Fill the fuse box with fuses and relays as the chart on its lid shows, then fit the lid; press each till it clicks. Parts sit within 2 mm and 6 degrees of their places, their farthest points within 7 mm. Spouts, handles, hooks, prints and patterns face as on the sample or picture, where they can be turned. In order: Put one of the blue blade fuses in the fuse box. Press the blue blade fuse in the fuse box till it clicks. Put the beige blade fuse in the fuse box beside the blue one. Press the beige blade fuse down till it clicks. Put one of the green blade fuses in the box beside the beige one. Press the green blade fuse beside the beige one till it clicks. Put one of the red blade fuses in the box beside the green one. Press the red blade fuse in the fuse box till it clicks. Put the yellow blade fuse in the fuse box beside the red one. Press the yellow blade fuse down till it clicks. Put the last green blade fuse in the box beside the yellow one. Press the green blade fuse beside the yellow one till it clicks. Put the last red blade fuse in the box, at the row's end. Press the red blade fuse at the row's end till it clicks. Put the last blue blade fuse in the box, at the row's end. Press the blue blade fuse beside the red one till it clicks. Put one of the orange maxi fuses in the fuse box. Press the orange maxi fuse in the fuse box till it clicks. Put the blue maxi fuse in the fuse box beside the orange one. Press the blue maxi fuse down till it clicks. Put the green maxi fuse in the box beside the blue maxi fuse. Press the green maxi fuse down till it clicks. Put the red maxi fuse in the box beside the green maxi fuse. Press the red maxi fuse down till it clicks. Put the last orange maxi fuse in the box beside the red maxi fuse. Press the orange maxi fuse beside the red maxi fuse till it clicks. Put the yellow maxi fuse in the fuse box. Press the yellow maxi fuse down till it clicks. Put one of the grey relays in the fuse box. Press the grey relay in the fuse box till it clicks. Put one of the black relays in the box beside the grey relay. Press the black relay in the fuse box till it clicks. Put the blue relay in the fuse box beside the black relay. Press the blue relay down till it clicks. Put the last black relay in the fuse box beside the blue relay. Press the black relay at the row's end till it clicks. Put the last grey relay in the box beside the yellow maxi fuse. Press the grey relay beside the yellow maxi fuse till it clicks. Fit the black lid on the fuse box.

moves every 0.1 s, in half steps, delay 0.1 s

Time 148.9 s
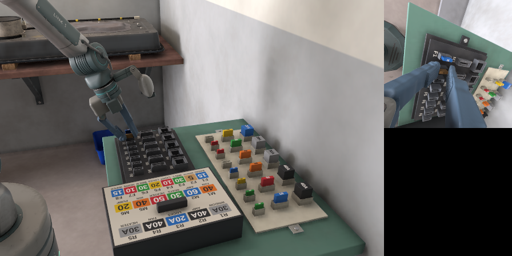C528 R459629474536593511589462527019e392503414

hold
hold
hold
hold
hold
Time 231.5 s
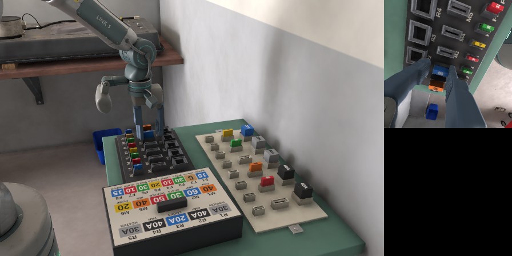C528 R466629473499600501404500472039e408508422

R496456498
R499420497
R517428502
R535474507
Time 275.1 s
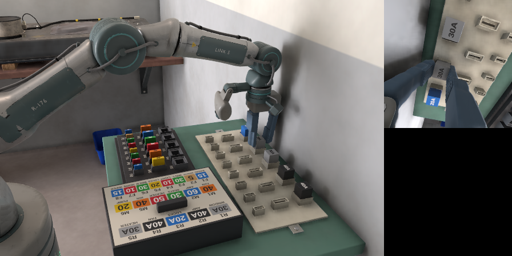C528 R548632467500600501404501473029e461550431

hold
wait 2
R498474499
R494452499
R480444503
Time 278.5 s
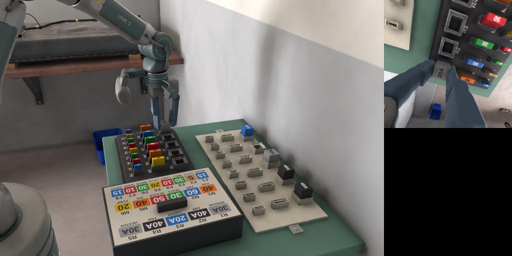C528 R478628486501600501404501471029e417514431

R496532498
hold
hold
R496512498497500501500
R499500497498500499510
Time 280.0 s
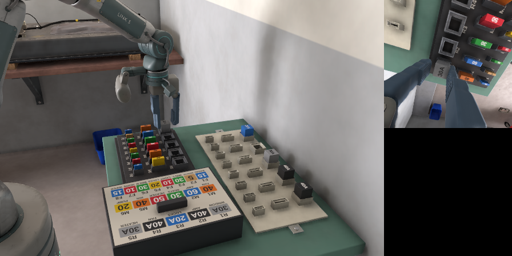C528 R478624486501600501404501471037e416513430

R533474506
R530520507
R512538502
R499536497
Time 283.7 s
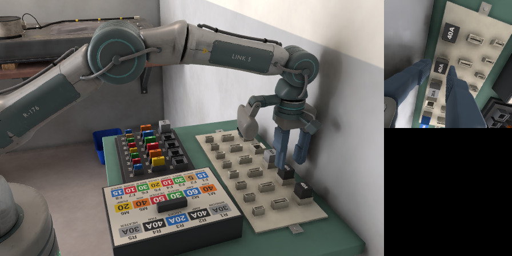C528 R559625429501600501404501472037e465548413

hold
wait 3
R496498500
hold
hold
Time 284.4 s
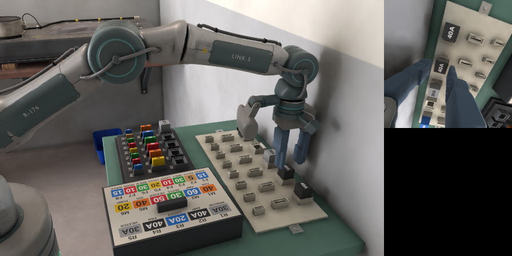C528 R559625429501600501404501472037e465548413

hold
R500512500
R500526500499500502500
R502534501
R502526501
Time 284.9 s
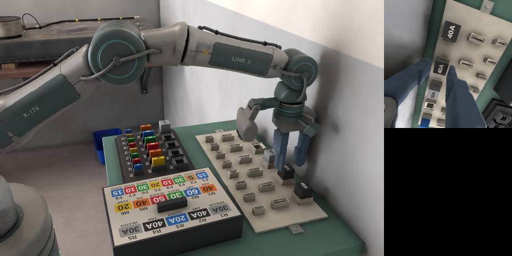C528 R559628429500600500404500472037e466549413

R500514500
hold
hold
R498496499500500500463
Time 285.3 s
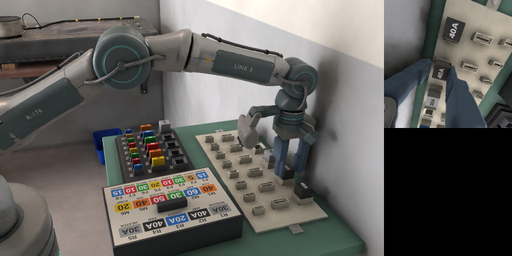C528 R559632429500600500404500472037e467551413

hold
hold
hold
hold
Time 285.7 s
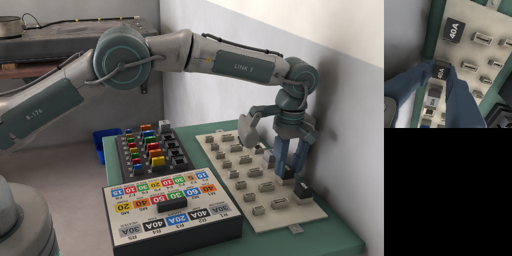C528 R560632429500600500404500472029e467552413

hold
R496474500
R495452502
R485446508501500498500
R466462516
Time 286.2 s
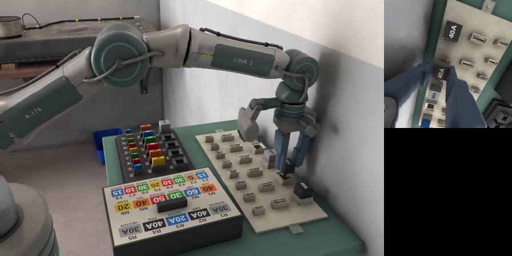C528 R559626430500600500404500472029e466550413

R442472532
R419476545
R406480552
R401484553
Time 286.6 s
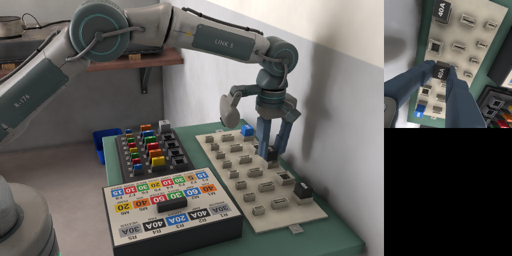C528 R547621437501600500404501472029e457538415

R401488553
R402490556
R403492554
R403494554
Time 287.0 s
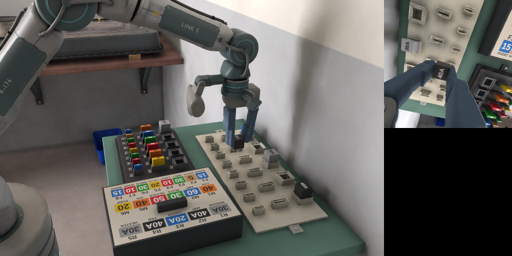C528 R527619448501600500404501472029e443525419

R401496553
R400496555
R400498555
R403500554501498503500
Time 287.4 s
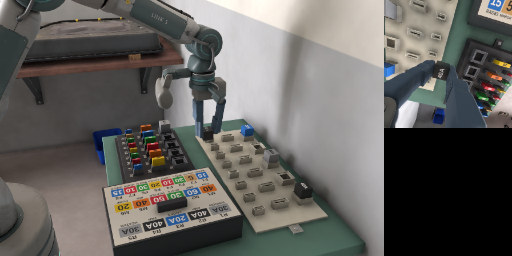C528 R507619460501600500404501472029e429517421

R403502554
R406502552
R420504543
R437506532
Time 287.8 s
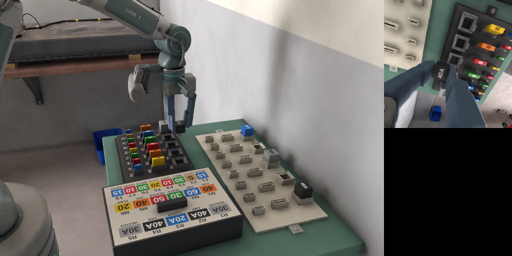C528 R488620471500600500404500471029e419512423

R463506519
R480502507
hold
R497498501
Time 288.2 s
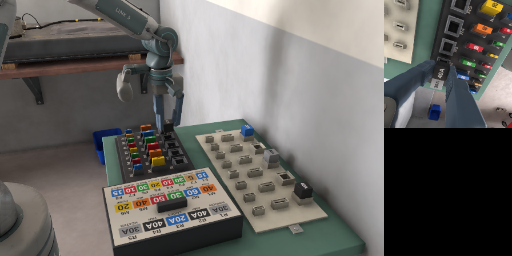C528 R481622474499600500404500471029e415511424

R498498499
hold
hold
hold
R499496497
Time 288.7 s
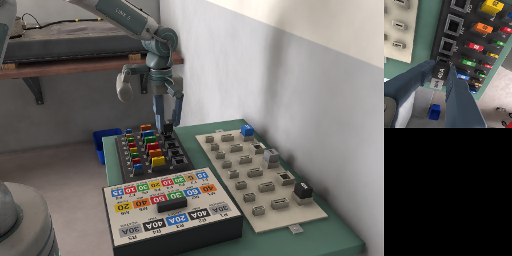C528 R481622475499600500404500471029e415511424

R500496496
hold
hold
hold
R498504499501500498500
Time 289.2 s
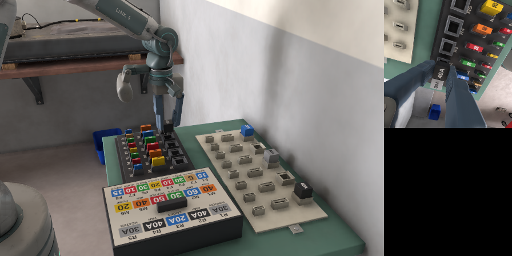C528 R481622474499600500404500471029e415511424

R498514499501502498500
R498522499
R498524499
R496524498
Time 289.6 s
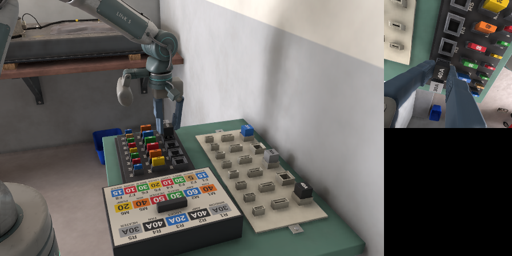C528 R481625474500600501404500472029e416511425

R496530498499500502500
R496536498499500506500
R496542498
R496540498
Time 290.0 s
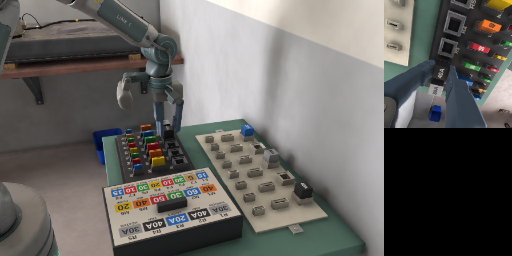C528 R481628474500600501404500472029e417512426

hold
hold
hold
R496512498498500504500
R497500496499500502510
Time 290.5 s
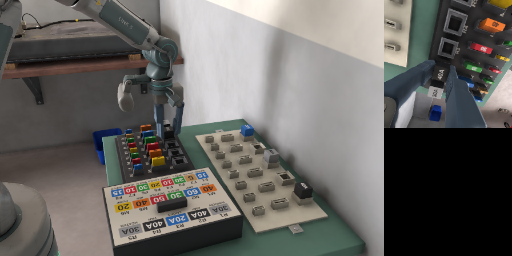C528 R481629474500600501404500472029e418513426

R497498496498500499509
hold
R498496499
hold
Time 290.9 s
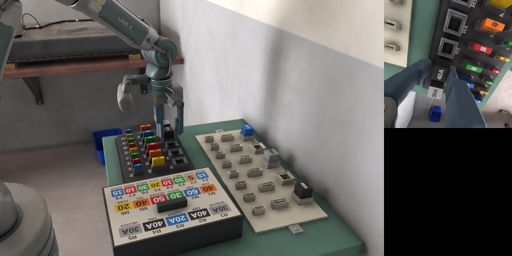C528 R481629474501600501404501472038e417512426

hold
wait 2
R497454496
R499418497
R515426501
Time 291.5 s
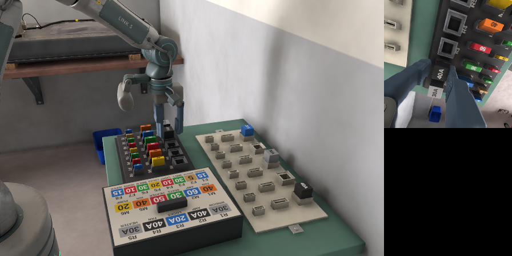C528 R481627474500600500404500472038e416512425

R530474507
R530518507
R512538502
R501536498
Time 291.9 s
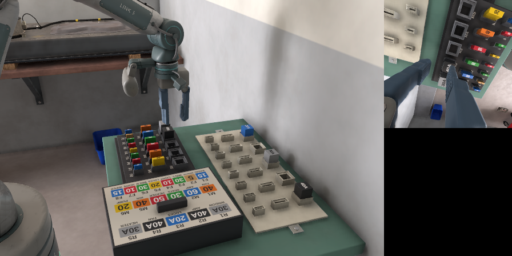C528 R486619476500600500404500472038e417512425

R496528498
R496524498
R498532499
R498534499
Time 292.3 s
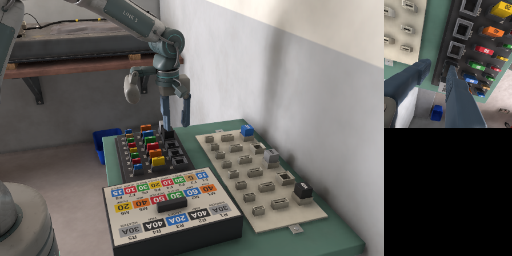C528 R486623476501600501404501472038e418513426

hold
hold
R498508499
R501484498
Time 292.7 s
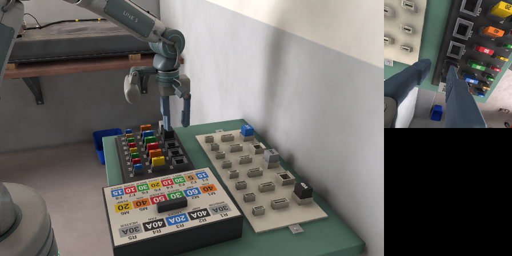C528 R486623476500600501404501472038e419513427

R513470500
R530466503
R561476508
R590488514
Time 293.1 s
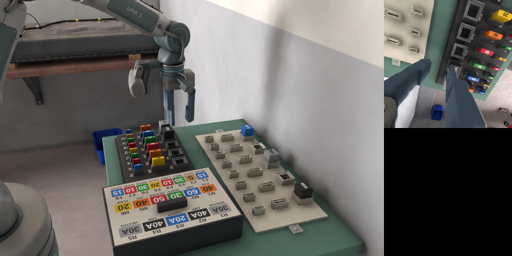C528 R490619476500600500404500472038e419513426

R606498518
R609502518
R609504518
R609508518
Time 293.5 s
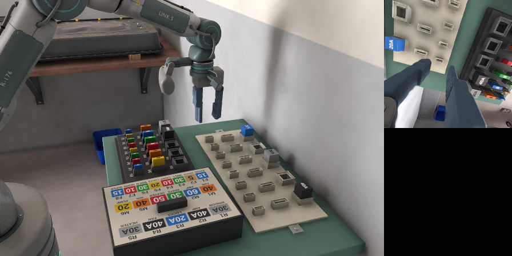C528 R512619480500600500404500472038e433523432

R610512519
R607516517
R591520513
R569520510
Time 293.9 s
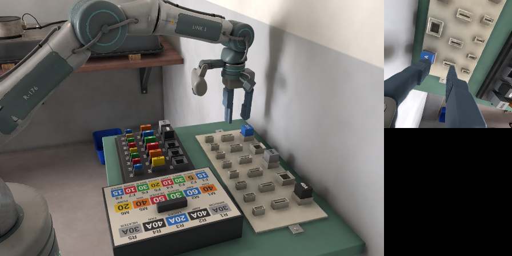C528 R534622484499600500404500472038e450540438

R539514507
R517508502
R503502499
hold
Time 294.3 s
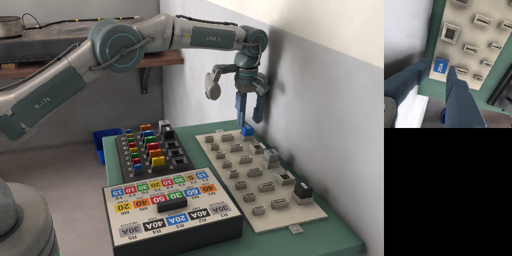C528 R542625486500600500404500472038e458552440

hold
R499514497
R499528497501500498500
R501534498
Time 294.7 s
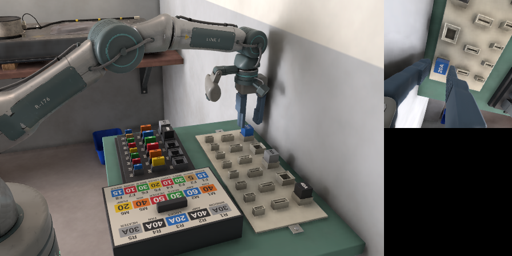C528 R542627486500600500404501472038e458552440

R501526498
R501514498
hold
hold
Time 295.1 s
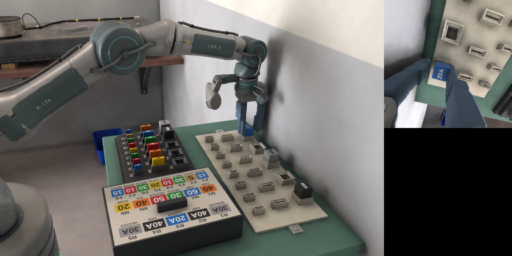C528 R543632486501600501404501472038e459554441

R496496498500500500462
hold
R498498499
hold
hold
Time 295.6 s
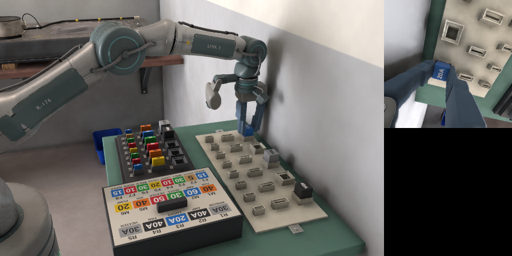C528 R543632486501600501404501472029e459554441

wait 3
R499474497
R495452497
R484444491
R465456486
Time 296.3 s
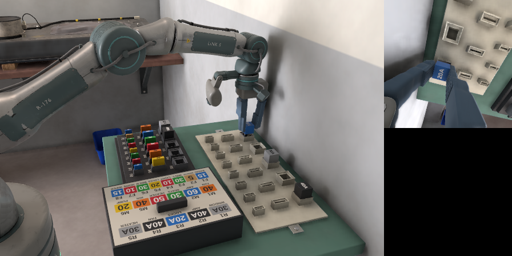C528 R543628486501600501404501472029e459553440

R441466475
R418472467
R405480462
R401486460
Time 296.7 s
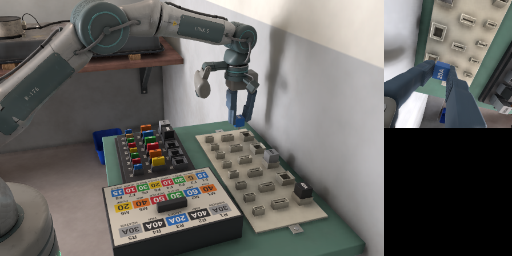C528 R532621482501600501404501472029e449538436

R401490460
R399492459
R399494459
R399498459501500503500
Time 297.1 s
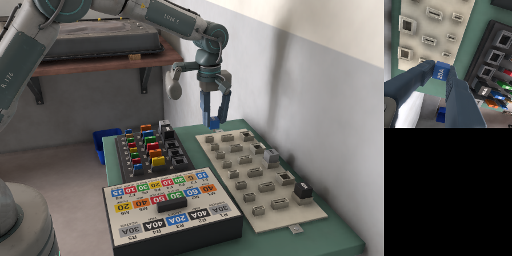C528 R512620474502600501404502472029e434522429

R401500460
R405502462
R422504467
R443506476
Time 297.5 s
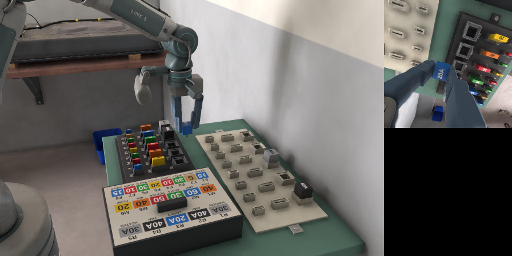C528 R492620466501600501404501472029e419512422

R466506486
R483504493
hold
hold
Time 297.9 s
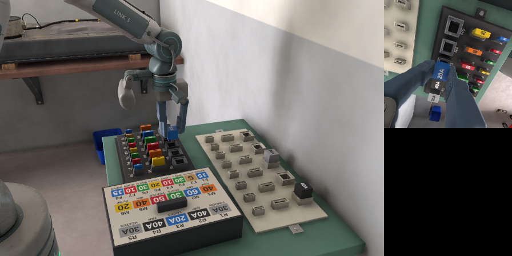C528 R484622463500600501404501472029e414509419

hold
hold
R498504499501500498500
R498512499
R496520498
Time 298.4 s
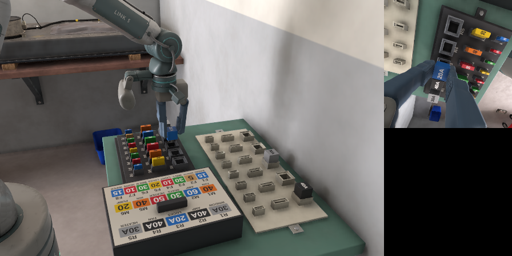C528 R484622463501600501404501472029e414509419

R496524498
R496526498
R496530498499498502500
R496534498500498504500
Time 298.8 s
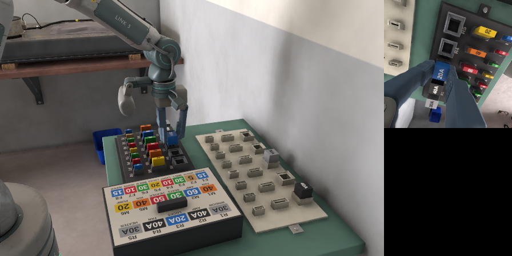C528 R484627463502600501404502472029e416510420

R496540498498500508500
R496532498
hold
hold
